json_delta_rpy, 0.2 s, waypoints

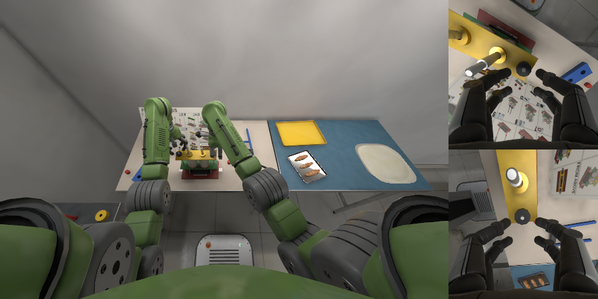R 517 31 1052, 0 0 -100, 100 -7 0, 40, tips 19 -28 147, 18 28 147, -18 28 146, -18 -28 146. L 534 237 1056, 0 0 -100, -45 89 0, 40, tips 18 28 146, 18 -28 146, -18 -28 147, -18 27 147. Base. Camera 106 1 1675, 56 0 -83, -1 -100 0

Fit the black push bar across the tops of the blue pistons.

{"right": {"position": {"x": 6.9, "y": -38.7, "z": -12.7}, "rotation": {"roll": 0.4, "pitch": 0.2, "yaw": -0.5}, "thumb": {"thumb_x": -0.5, "thumb_y": 0.1, "thumb_z": 0.0}, "index": {"index_x": 0.0, "index_y": 0.1, "index_z": -0.1}, "middle": {"middle_x": 0.0, "middle_y": 0.2, "middle_z": 0.0}, "ring": {"ring_x": 0.0, "ring_y": 0.7, "ring_z": -0.2}}, "left": {"position": {"x": -1.0, "y": 15.5, "z": 29.1}, "rotation": {"roll": 1.5, "pitch": -2.9, "yaw": -3.0}, "grip": 0.30, "thumb": {"thumb_x": 0.0, "thumb_y": -2.0, "thumb_z": 0.0}, "index": {"index_x": 0.0, "index_y": 2.0, "index_z": 0.0}, "middle": {"middle_x": 0.0, "middle_y": 2.0, "middle_z": 0.0}, "ring": {"ring_x": 0.0, "ring_y": -1.0, "ring_z": 0.0}}, "base": {"forward": -0.1, "left": 0.0, "turn_left": 0.0}}
